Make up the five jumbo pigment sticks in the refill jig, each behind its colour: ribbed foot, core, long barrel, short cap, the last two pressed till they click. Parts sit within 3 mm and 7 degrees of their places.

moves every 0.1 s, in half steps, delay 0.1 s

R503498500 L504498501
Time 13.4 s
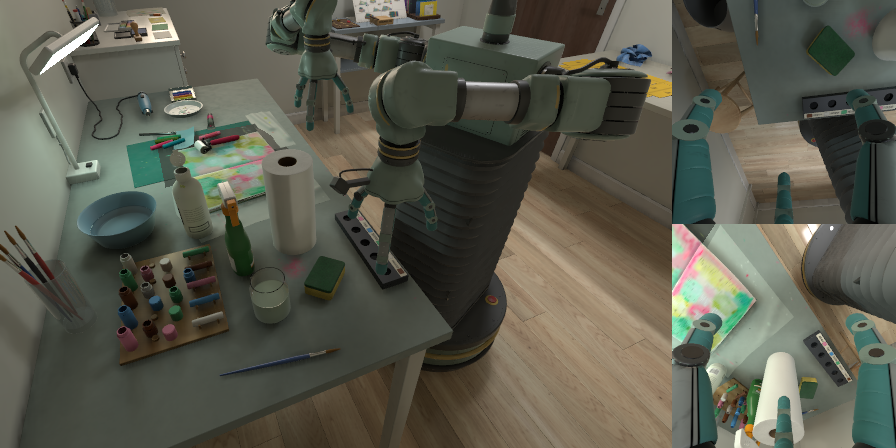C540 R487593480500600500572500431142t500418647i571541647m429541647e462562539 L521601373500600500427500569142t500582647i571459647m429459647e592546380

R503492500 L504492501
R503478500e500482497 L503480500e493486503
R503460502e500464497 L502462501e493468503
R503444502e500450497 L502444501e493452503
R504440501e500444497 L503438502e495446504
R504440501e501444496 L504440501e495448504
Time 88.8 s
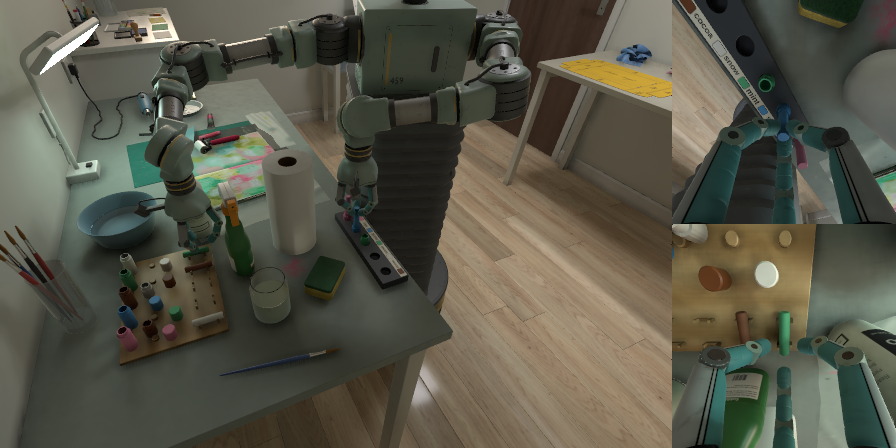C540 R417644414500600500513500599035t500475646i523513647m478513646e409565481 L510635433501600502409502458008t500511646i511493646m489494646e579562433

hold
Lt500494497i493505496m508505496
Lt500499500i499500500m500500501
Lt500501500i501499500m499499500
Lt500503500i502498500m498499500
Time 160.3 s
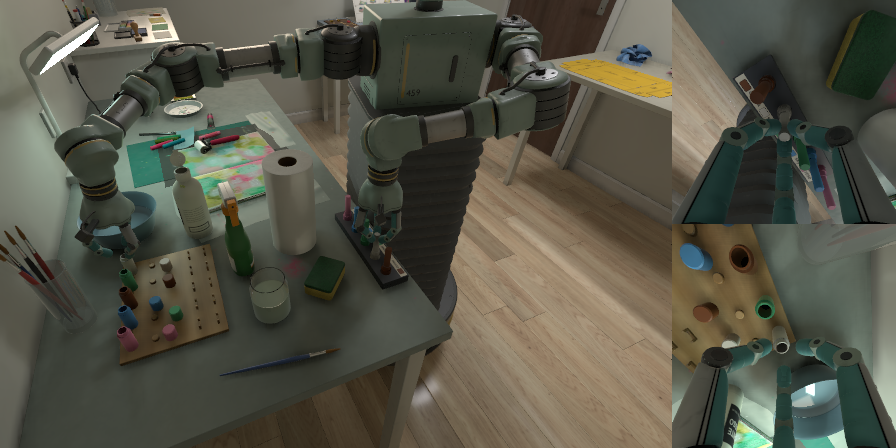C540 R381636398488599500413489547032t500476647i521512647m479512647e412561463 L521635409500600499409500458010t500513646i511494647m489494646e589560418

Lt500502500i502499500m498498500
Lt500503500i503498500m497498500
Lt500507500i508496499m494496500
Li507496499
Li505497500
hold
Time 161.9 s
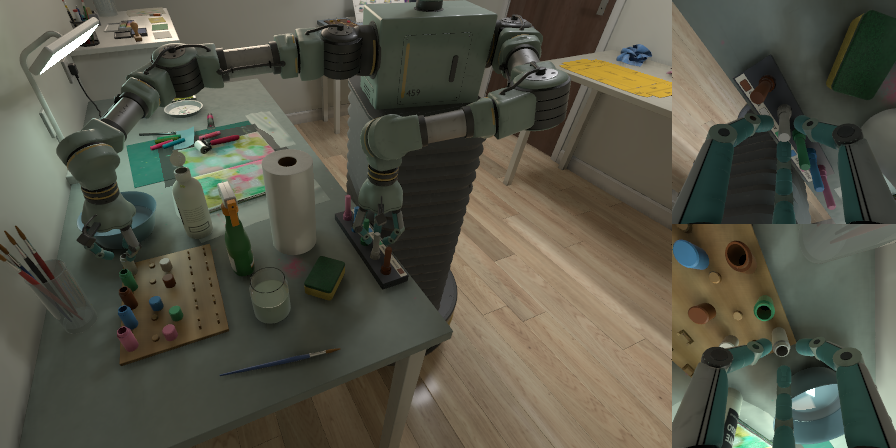C540 R381639399488599500413489547032t500476647i521512647m479512647e412562463 L521635409500600498409500458028t500522647i519489647m482489646e590560418

R502526501
R502518501
R503508502
hold
hold
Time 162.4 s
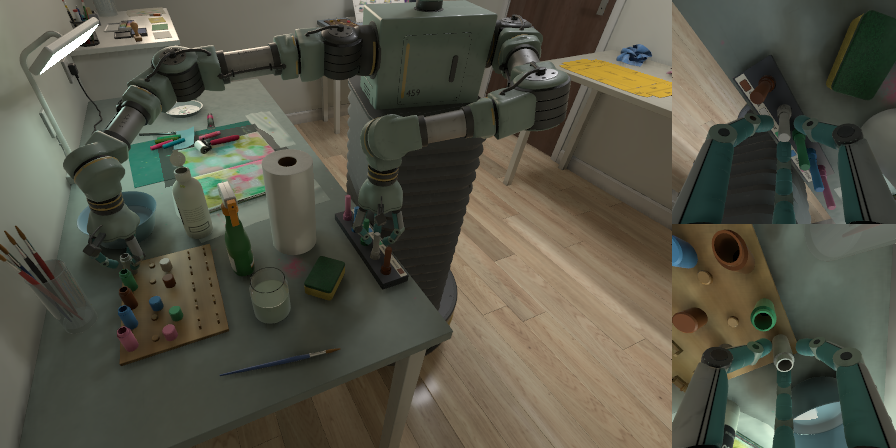C540 R381644398488599500413489547032t500476647i521512647m479512647e413563461 L521635409500600498409500458028t500522647i519489647m482489646e590560418

Rt500505500i497498500m504498500
Rt500506500i496497500
Rt500506500i496497500m505497500
Rt500506500i496497500m505497500
Rt500506500i495498500m505497500
Rt500501500i495498500m501500500
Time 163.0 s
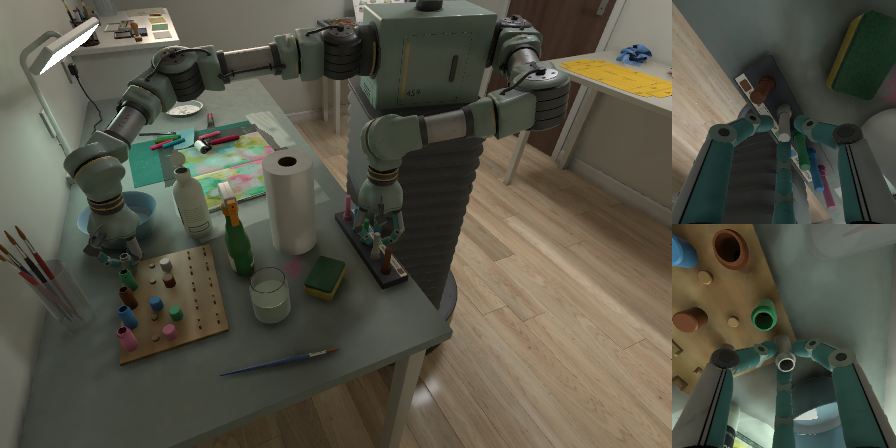C540 R381644398488599500413489547021t500482647i517509647m484509647e413563461 L521635409501600498409500458028t500522647i519489647m481489646e590560418

Rt500504497i495497497m506497497
Rt500508495i490494494m511493493
Rt500509496
Rm510494495
hold
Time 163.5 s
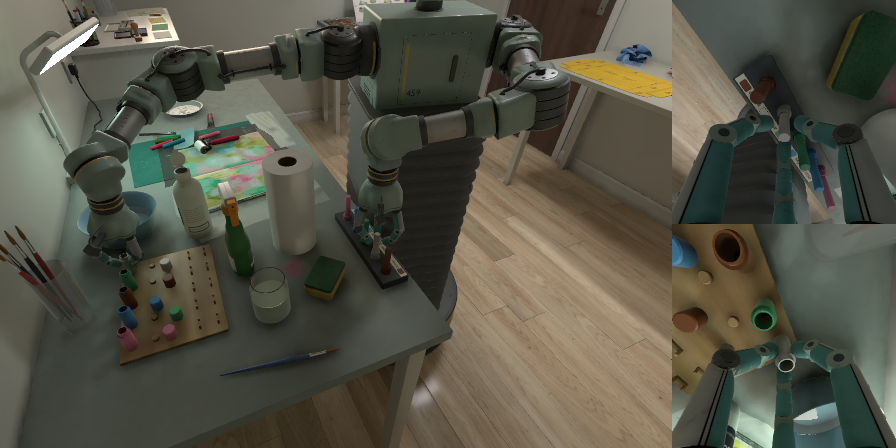C540 R381644398488599500413489547018t500484647i515509646m485508646e413563461 L521635409501600498409500458028t500522647i519489647m481489646e590560418

hold
hold
R502472501 L506480502
R506448499 L513464499
R517430487500496500500 L541452495
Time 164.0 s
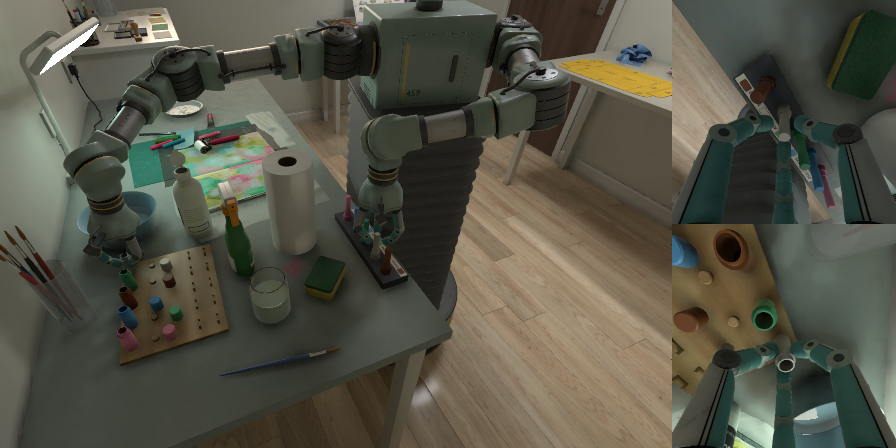C540 R381642398488599500413489547018t500484647i515509646m485508646e413562462 L522633409501600499409500458028t500522647i519489647m481489646e591558418

R531428473500492500500 L570452491
R555434451500488500500 L606462490502500501500
R577444430500486500500 L626474492
R598458418500482500500 L640486494503500500500
R608466418501480498500 L642492498e627494512
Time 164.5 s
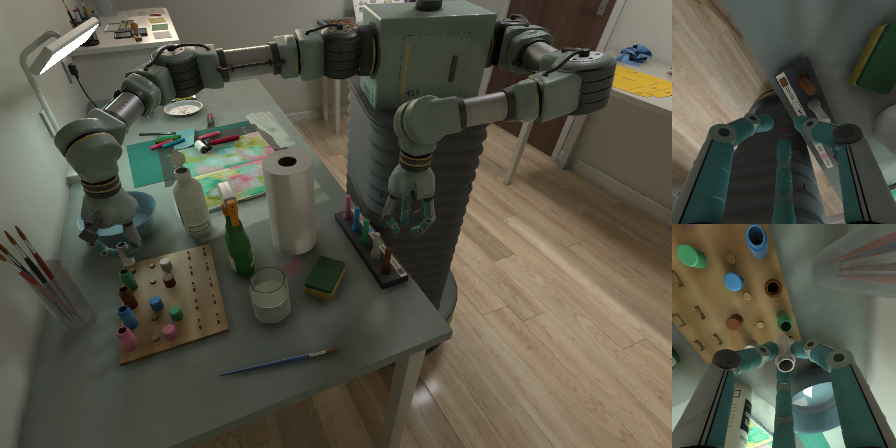C540 R390629390488599499410490541018t500484647i515509646m485508646e414561459 L539625407500600499409499458028t500522647i519489647m481489646e608552417

R618474425501478498500 L638494500
R624474434501476498500 L632490501
R630476443501476498500 L619486499503500500500
R634474453500476497500 L601484496
R637472467500474497500 L577488496
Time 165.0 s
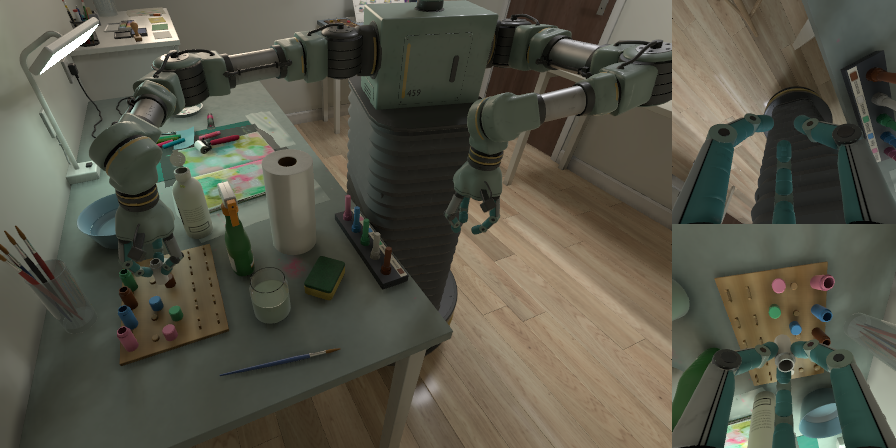C540 R417623372489599498404490524018t500484647i515509646m485508646e420561444 L570623406500600500409500458028t500522647i519489647m481489646e637549422

R639470481500474497500e528486454 L555494495e527496514
R640470497501472498500 L531498498e520500510
R641468510501472498500
R639468526501472498500
R638468537500474497500
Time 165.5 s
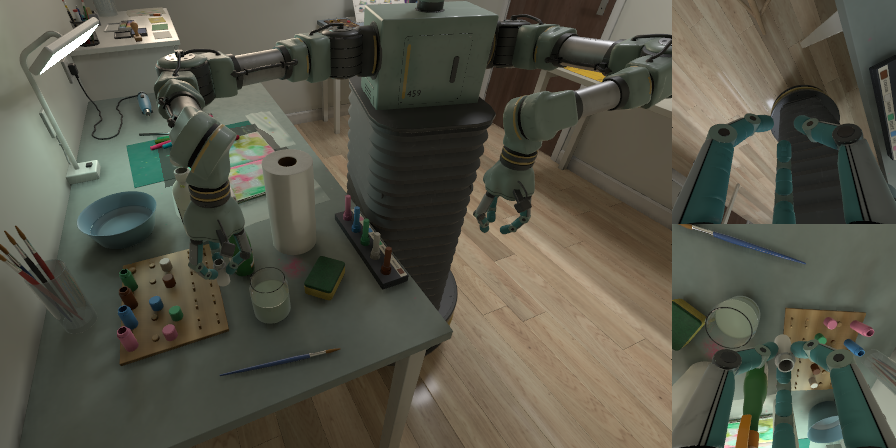C540 R453616368491600496400491501018t500484647i515509646m485508646e427557433 L582622405500600501409500458028t500522647i519489647m481489646e647548427

R634472549500474497500t500509496i491493495m511494494
R630474559501474498500t500510495i489492494m513493493
R627478566500474500500t500511495i488492493m514492493
R625482572500476500500
R623490578501476498500
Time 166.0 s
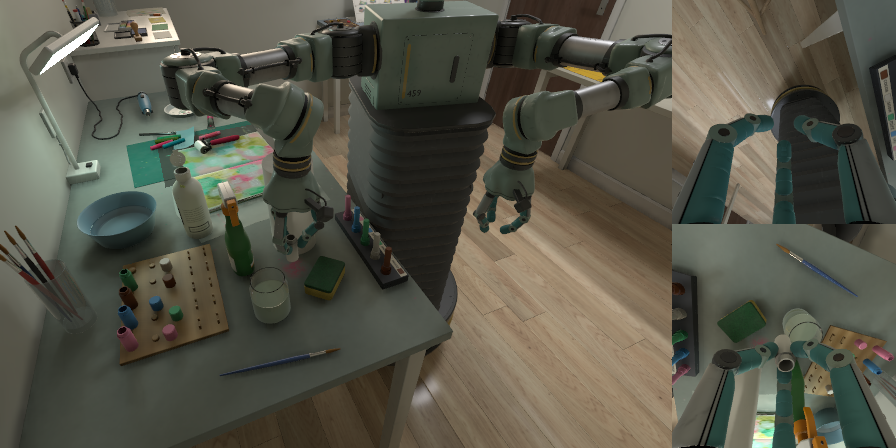C540 R481611379493600495402492481017t500484647i515508646m486509646e432555428 L582622405500600501409501458028t500522647i519489647m481489646e647548427

R620496583501478498500
R615506587501480498500
R610514586501482498500
R596526579501484498500
R582534568501486498500t500509496i489494495m511493494
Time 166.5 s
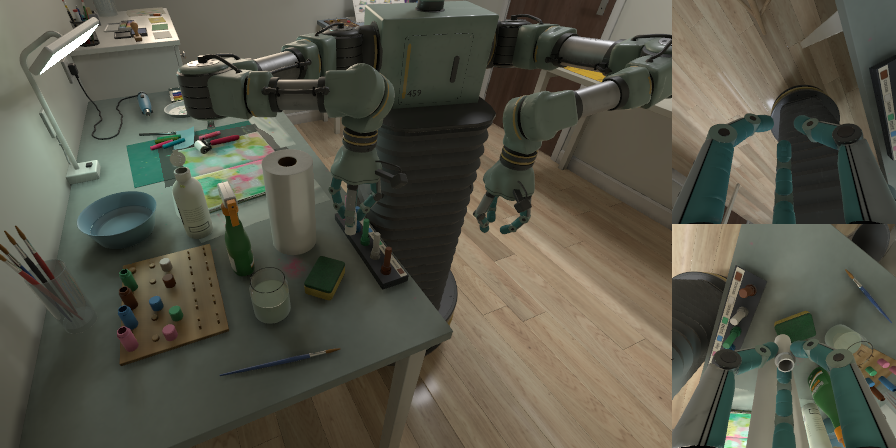C540 R508611398494600493407492465017t500484647i515508646m486508646e444556417 L582622405500600501409501458028t500522647i519489647m481489646e647548427

R558540549t500508496i491495495m509494495
R540540534
R520528520
Ri492495496
R502500504498498499500
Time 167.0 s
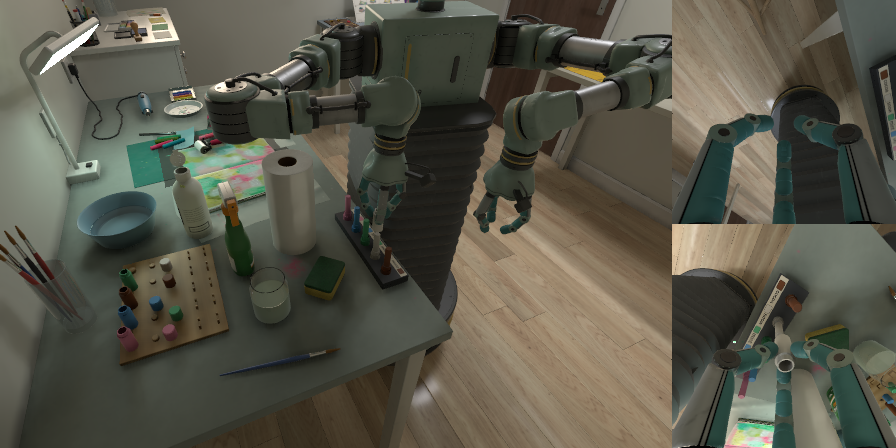C540 R521620409495600494409492459018t500484646i515508646m485508646e455562409 L582622405500600501409501458028t500522647i519489647m482489646e647548427

hold
hold
R503508500504500505500
R504520498506502509500
R504534501506500509500
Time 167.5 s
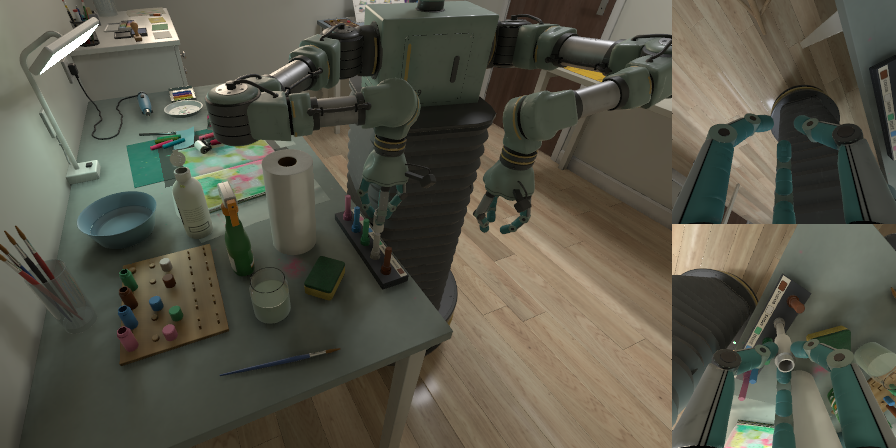C540 R522621409494600494409492458018t500484646i515508646m485508646e456563408 L582622405500600501409501458028t500522647i519489647m481489646e647548427

R502542501
R500548503
R500548503e502542504
R500542503e502538504
R500532503
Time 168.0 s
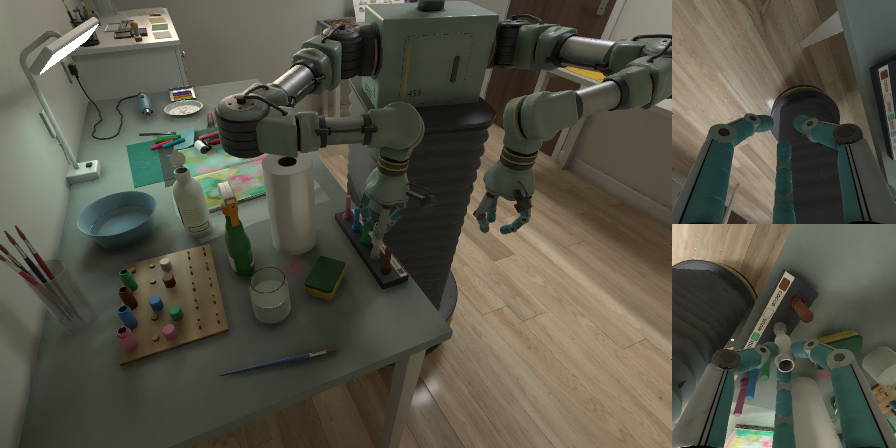C540 R522631409490599496410490458018t500484646i515508646m485508646e458569408 L582622405500600501409500458028t500522647i519489647m481489646e647548427

R502524501
R502518501
L500496503
R500504503i490494496m510493495
Rt500508496i489493494m511492494
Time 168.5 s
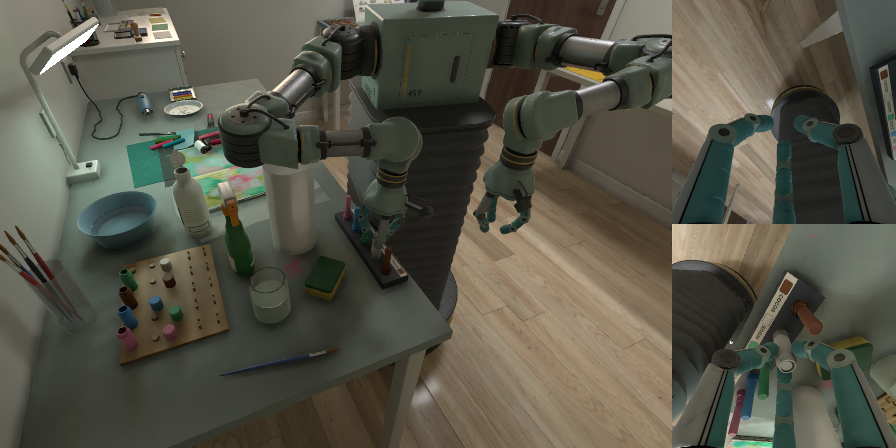C540 R522637409491599496410490458018t500485646i516509646m486509646e458573408 L582622405500600501409500458028t500522647i519489647m481489646e647548427

Rt500509496i487492493m513491493
Rt500510496i487491493
hold
R496502499
R492500494i487492493
R500500493
R511500495
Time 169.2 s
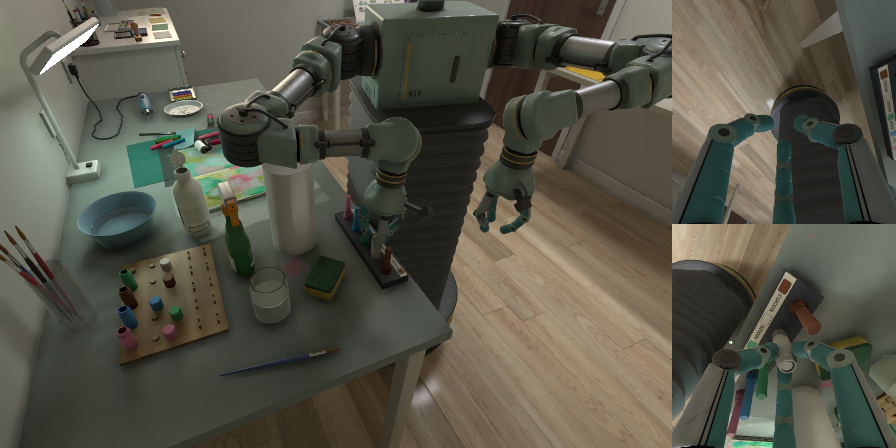C540 R521637408491599496410490458017t500485646i515509646m486509646e457573409 L582622405500600501409500458028t500522647i519489647m481489646e647548427

R515500506
R514500515
R503500520
R492502519
R483502510
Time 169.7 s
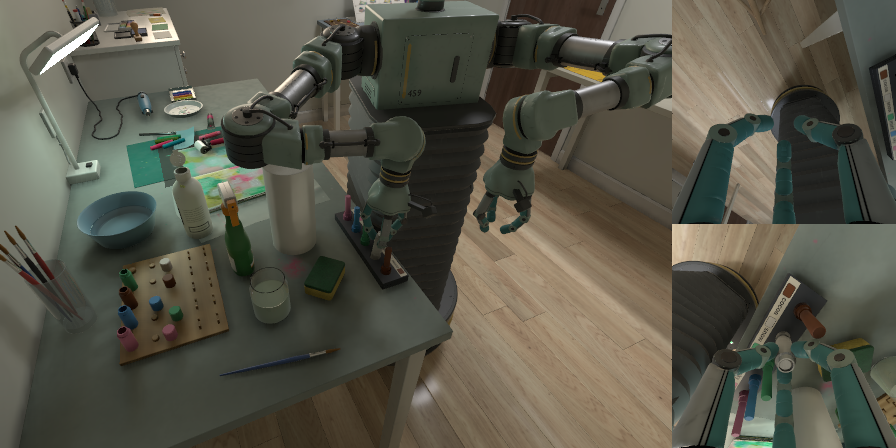C540 R523636409491599496410490458017t500485646i515508646m486509646e459573408 L582622405500600501409500458028t500522647i519489647m481489646e647548427

R482502502
R493502495
R505504493
R510504497
hold
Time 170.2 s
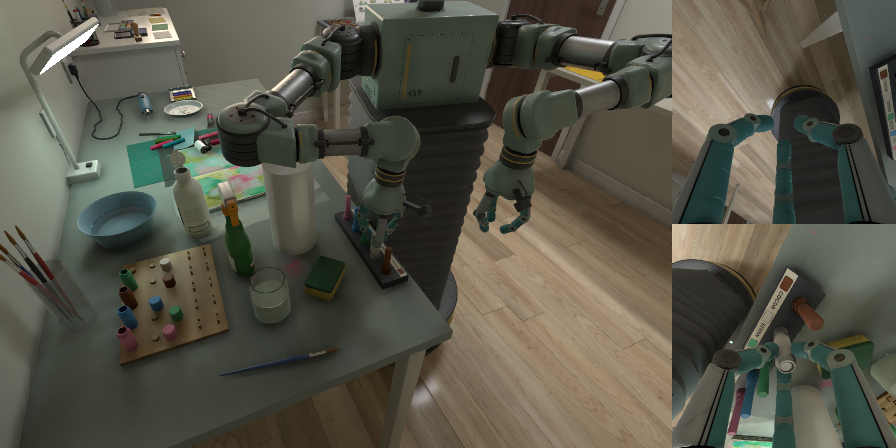C540 R521637409491599496410490458017t500485646i515509646m485509646e457573409 L582622405500600501409500458028t500522647i519489647m481489646e647548427

hold
hold
R499496502t500511495i486491493m515490492
R499488502t500512494i485491492m516490491
R500480503
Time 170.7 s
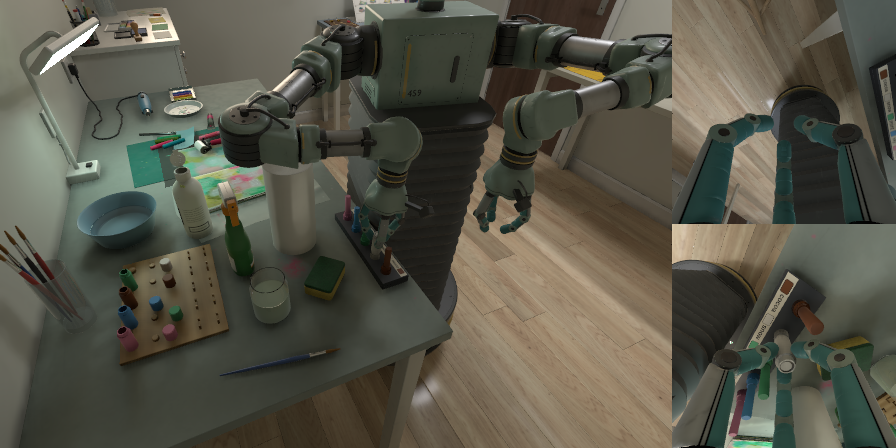C540 R522636409491599496410490458017t500485646i515509646m486509646e458573408 L582622405500600501409500458028t500522647i519489647m481489646e647548427

R500474503t500511495i487492493m514491492
R500478503t500509496i490494495m511493494
hold
hold
hold
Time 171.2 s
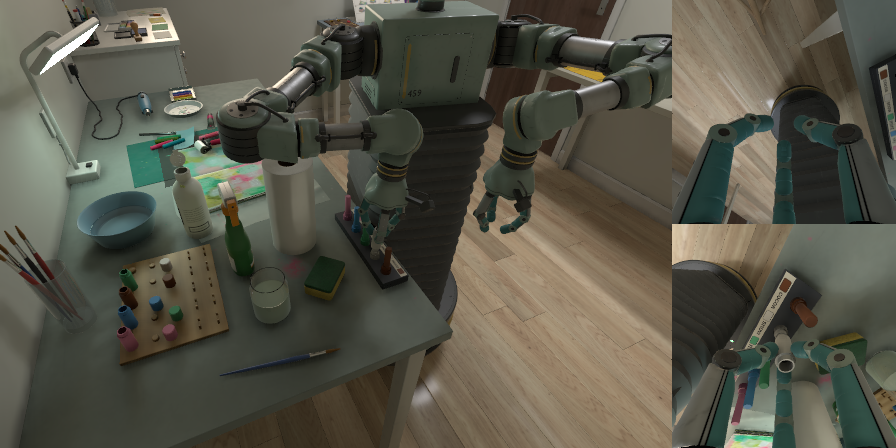C540 R522633409491599496410490458017t500484646i515508646m486508646e458570408 L582622405500600501409500458028t500522647i519489647m481489646e647548427

R500510503498502499500
R499520504500502497500
R498526506
R499520504
R500510503
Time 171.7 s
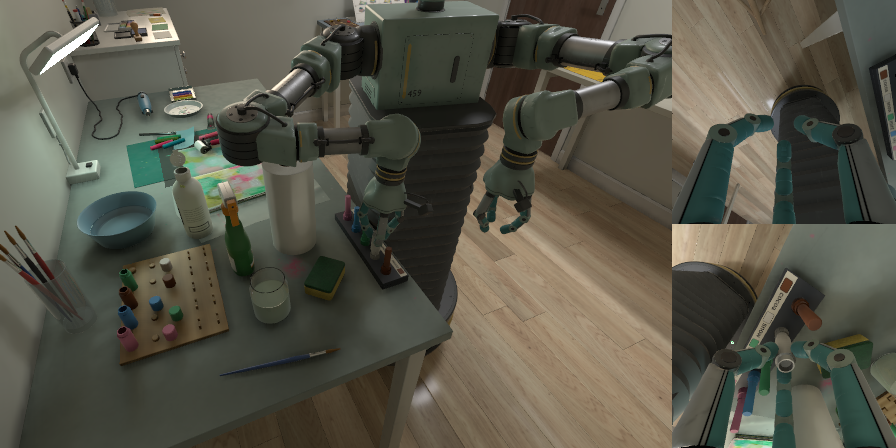C540 R521637409492600496409491459017t500484647i515508646m486508646e457573409 L582622405500600501409500458028t500522647i519489647m481489646e647548427

hold
hold
R500504503t500512495i486492493m514491492
R500512503t500519489i477486485m524486484
R500516503t500525485i471483478m530482477
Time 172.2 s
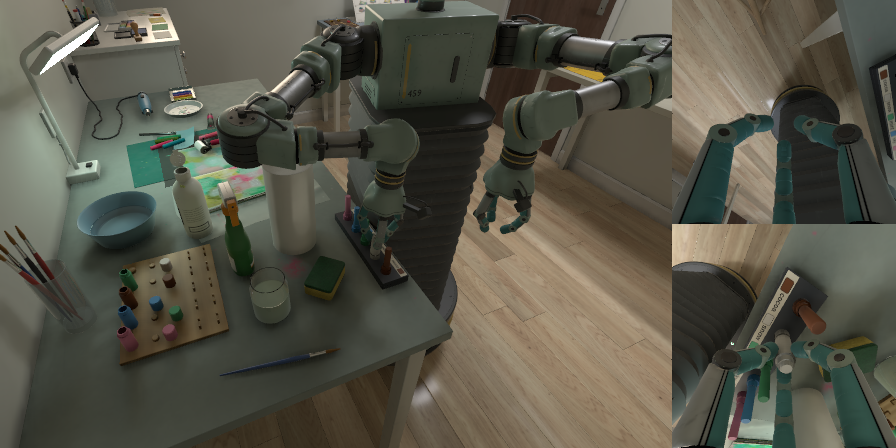C540 R521638409492600496409491459017t500484647i515508646m486508646e457574409 L582622405500600501409500458028t500522647i519489647m481489646e647548427

R502518501t500526484i469482476m532481475
R502522501t500528481i466480471m534479470
R499524502t500531478i464478467m537477465
R499524502t500532477i462478465m539477464
hold
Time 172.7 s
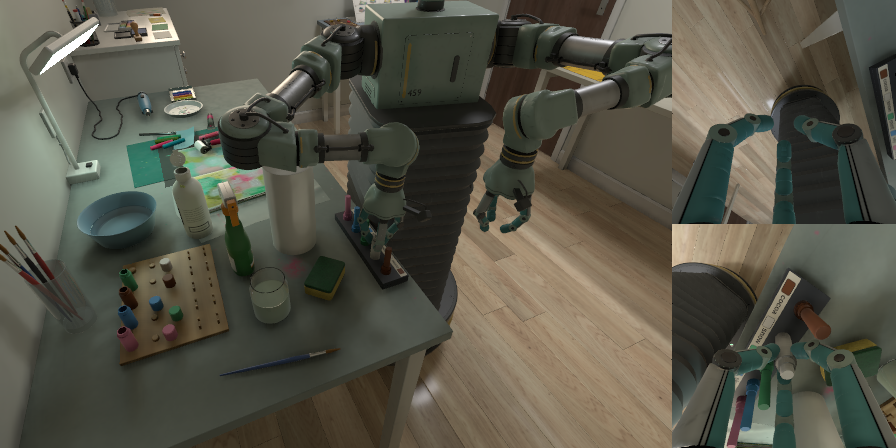C540 R522640409492600495409491459015t500487645i514509645m486509645e457575409 L582622405500600501409500458028t500522647i519489647m481489646e647548427

Rt500531478
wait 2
R498514503
R498506503
R498498503
R499492502t500524485i469481477m531481476
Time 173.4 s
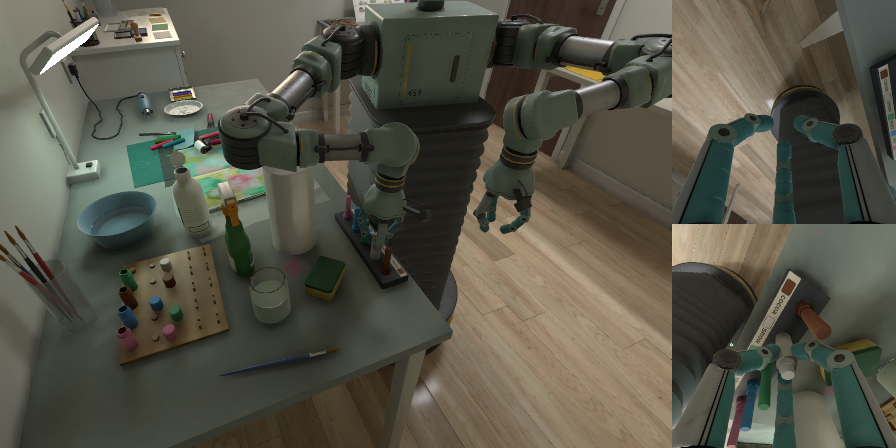C540 R522640409492600496409491459015t500487645i514509645m486509645e457575409 L582622405500600501409500458028t500522647i519489647m481489646e647548427

Rt500509496i488493494m512493494
R500494503t500499500i500501500m500501500
Rt500498500i501501500m499501500
Rt500498499i502501499m498501499
Rt500497499i503501499m498501499
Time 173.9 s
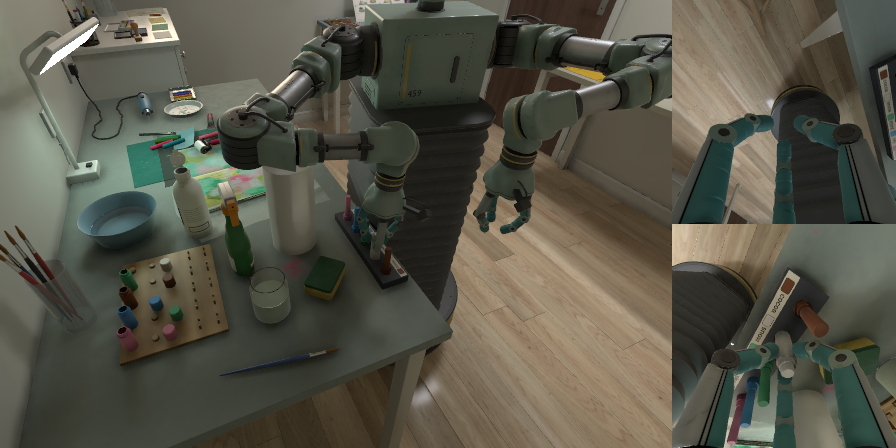C540 R522639409492600496409491459020t500484646i516511646m484511647e457574409 L582622405500600501409501458028t500522647i519489647m481489646e647548427

Rt500491500i507504500m493503500
Rt500491502i507503501
Ri504502501
Rt500497501i502500501
hold
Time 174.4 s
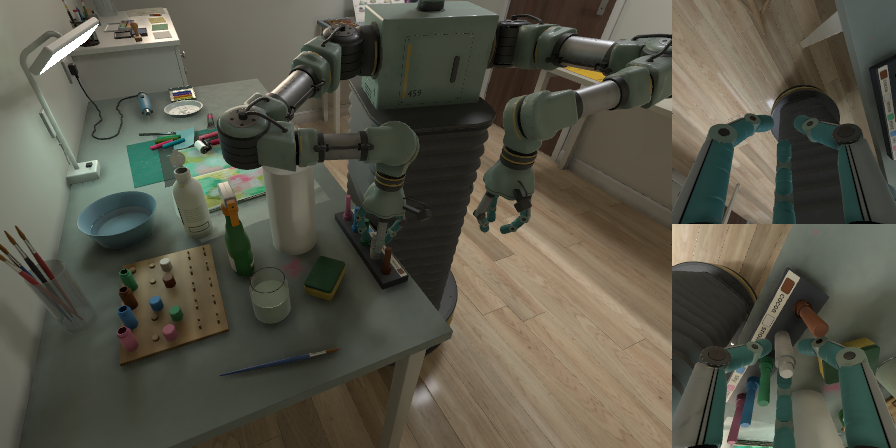C540 R522639409492600496409491459037t500475647i523514646m477514646e457574409 L582622405500600501409500458028t500522647i519489647m481489646e647548427

Rt500499500
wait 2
R500470503
R498442499
R488428486
R469434471t500503500i497499500m502498500
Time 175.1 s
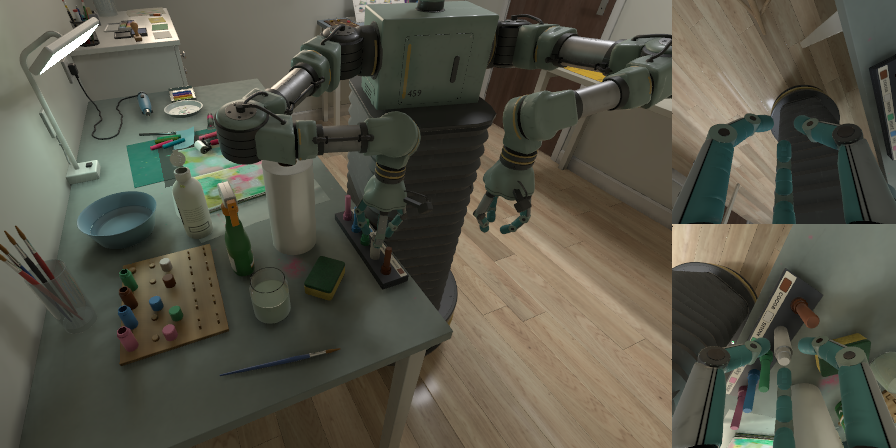C540 R521633409492600496409491459038t500473647i523513647m477514646e457571409 L582622405500600501409501458028t500522647i519489647m481489646e647548427

R441440445t500506498i492496497m507496497
R416444425t500502500i498499500m502499500
R395454413t500507498i492495497m508495497
R384464415499502502500t500498501i502501501m498501502
R376474419500502503500t500498501
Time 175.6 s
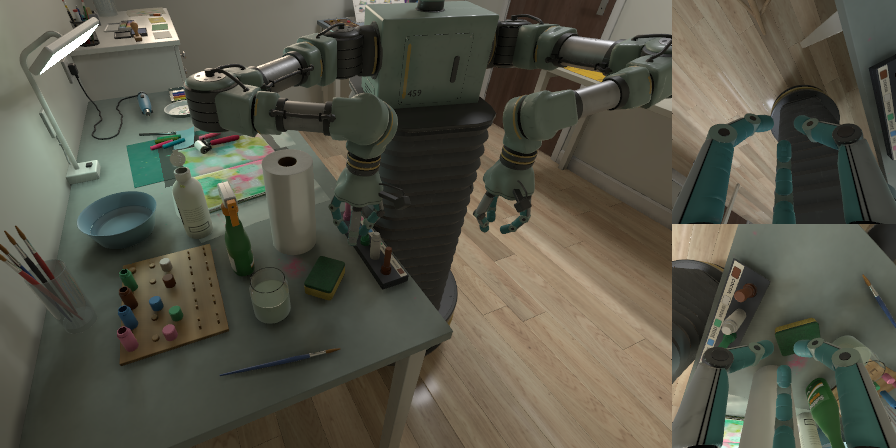C540 R504620393492600496409491459024t500480645i517510645m483510645e444560416 L582622405500600501409500458028t500522647i519489647m481489646e647548427

R373484426500502503500m496502502
R367492435
R364498442499502502500
R360506451
R360512459499502504500
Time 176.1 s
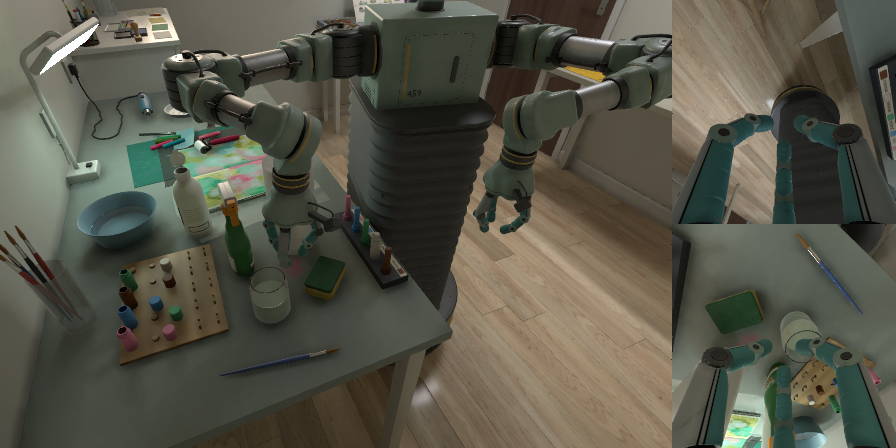C540 R473618376492600497408491461032t500476647i520512646m479512647e431556429 L582622405500600501409501458028t500522647i519489647m481489646e647548427

R357518469
R357522476
R354528487
R356530495499502502500
R355534507500502503500
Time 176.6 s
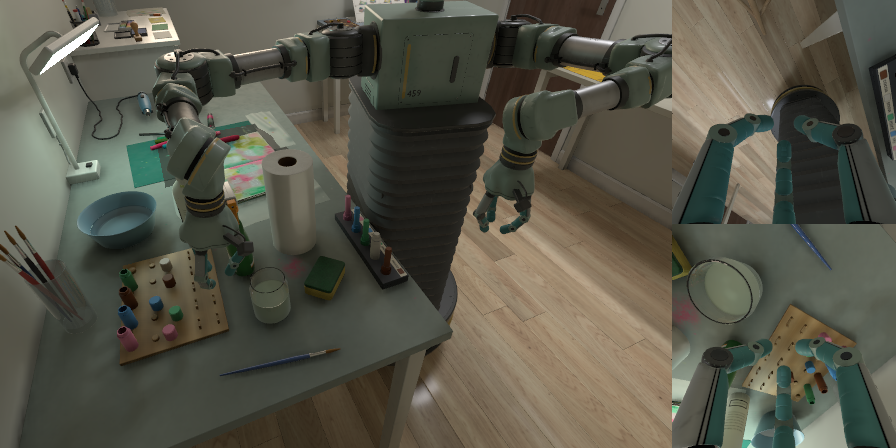C540 R436625369490599497408490462032t500476647i520512646m479512647e423559439 L582622405500600501409501458028t500522647i519489647m481489646e647548427

R357534514
R360536520
R365532524498502503500
R378526526
R397518524
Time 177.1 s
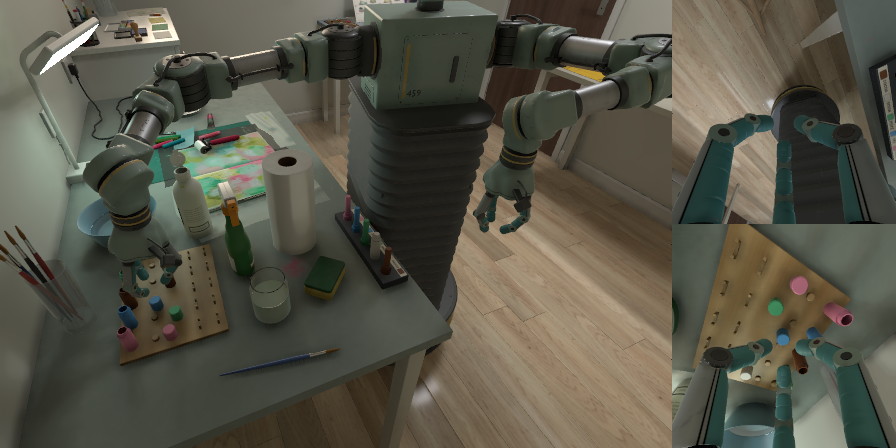C540 R403633373489599498408489463032t500476647i520512646m479512647e420562444 L582622405500600501409501458028t500522647i519489647m481489646e647548427

R423510514
R449504506
R476500500
hold
hold
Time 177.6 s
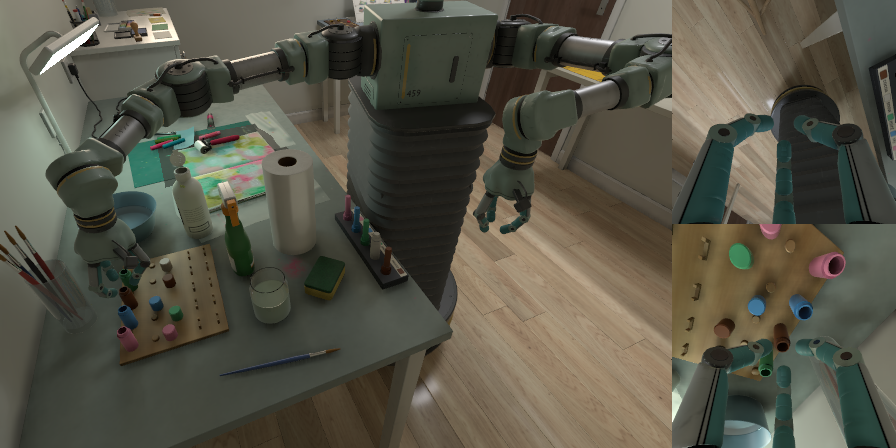C540 R391636374489599497408488463032t500476647i520512646m479512647e422564442 L582622405500600501409501458028t500522647i519489647m481489646e647548427

hold
hold
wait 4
R505506503502500501500
R505520503
R505530503
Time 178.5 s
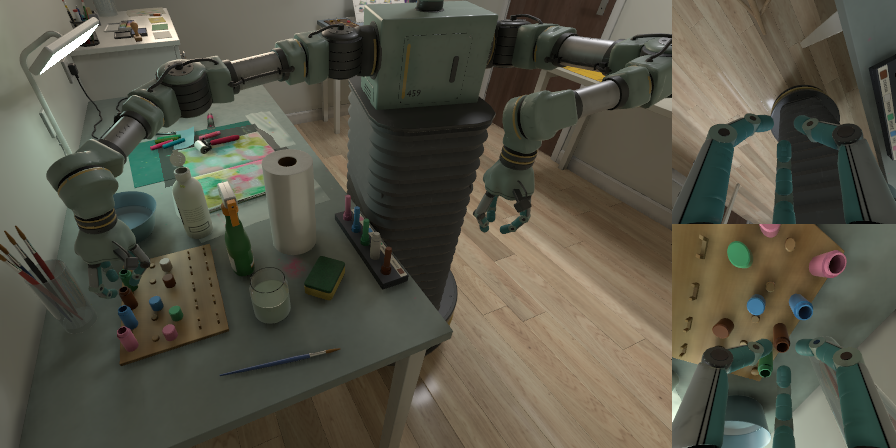C540 R391637374488599498408488463032t500476647i520512646m479512647e422564442 L582622405500600501409501458028t500522647i519489647m481489646e647548427

R503532502
R503526502
R502518504
R502508504
hold
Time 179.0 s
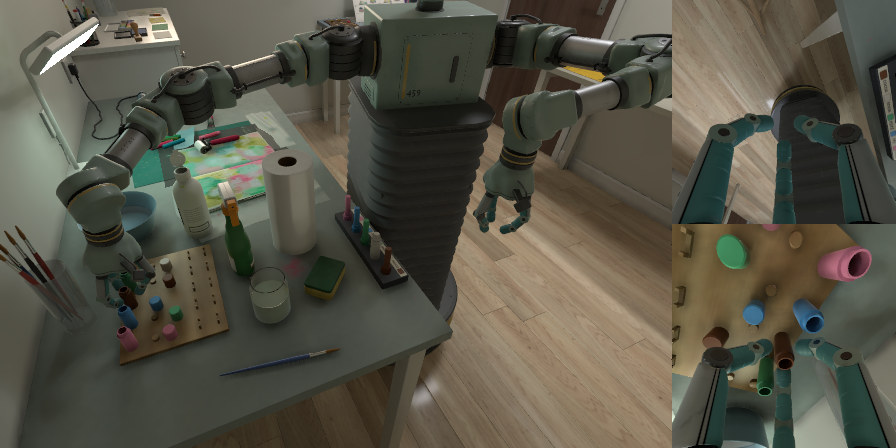C540 R391644375488599498408488463032t500476647i520512646m479512647e423567440 L582622405500600501409501458028t500522647i519489647m481489646e647548427

R503496502500500500500
Rt500504500i497498500m504498500
Rt500505500
R500496503t500505500i496498500m505497500
Rt500505500i496498500m505497500
Rt500505500i496498500m505497500
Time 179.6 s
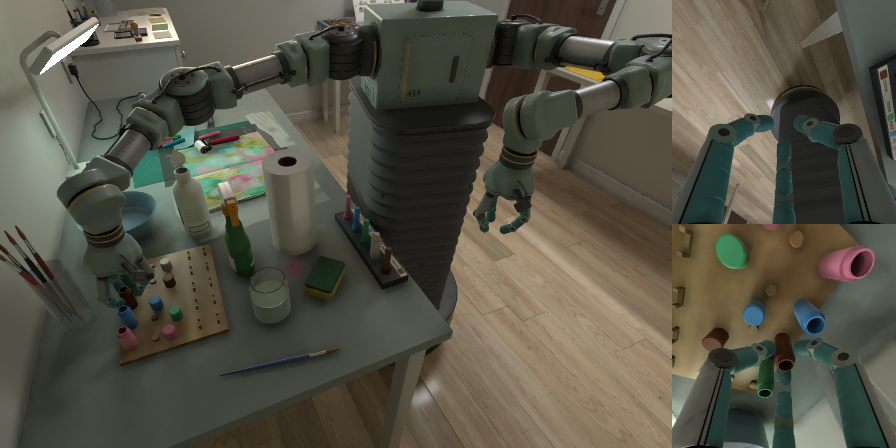C540 R391644374488599498408488463024t500481647i518510646m483510647e423567440 L582622405500600501409501458028t500522647i519489647m481489646e647548427

Rt500501500i500499500m501499500
Rt500504497i495497497m506497496
Rt500508495i489494494m511494493
Rt500511495i486492493m514492492
hold
